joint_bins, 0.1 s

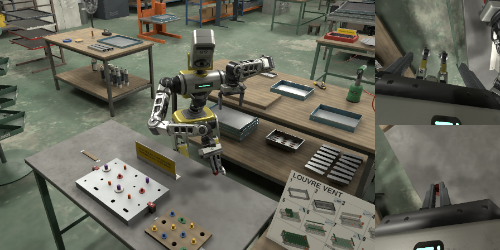R joints 63 29 -62 86 -137 74 40, 614 -134 80, 57 9 -82, 16 -99 0, 11. L joints 124 18 -95 88 122 -97 71, 402 34 312, 0 0 -100, 0 -100 0, 110. Torso joints 404. Base. Camera 1734 -683 1051, -82 29 -50, 33 94 0

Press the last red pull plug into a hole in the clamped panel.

128 128 128 127 128 128 128 0 128 128 128 128 128 128 127 255 128 130 128 129
